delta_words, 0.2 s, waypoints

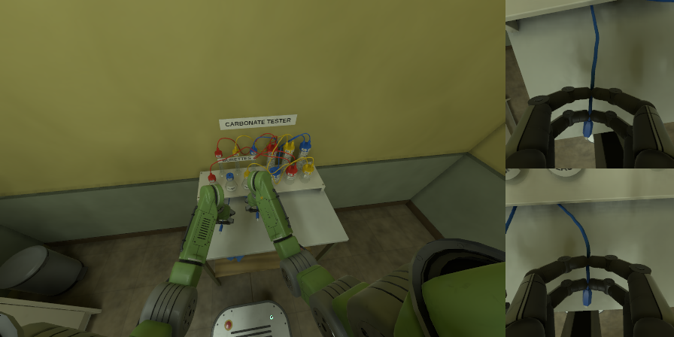R 23 734 430, -1 99 15, 99 -1 10, 0, tips 19 -9 132, 18 5 132, -18 5 132, -18 -11 132. L -139 744 372, 2 99 15, 100 -1 -7, 0, tips 18 9 132, 18 -6 132, -18 -8 131, -18 8 131. Base. Camera 829, 0 73 69, 100 0 0

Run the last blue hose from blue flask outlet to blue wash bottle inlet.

R right 20 up 50 away 50 tipaway 26 cw 4t500508495i500489493m500490494r500512494 L up 60 away 80 tipaway 26 ccw 5 tipright 1 open 1t500494496i500511493m500511494r500489494 B500500500
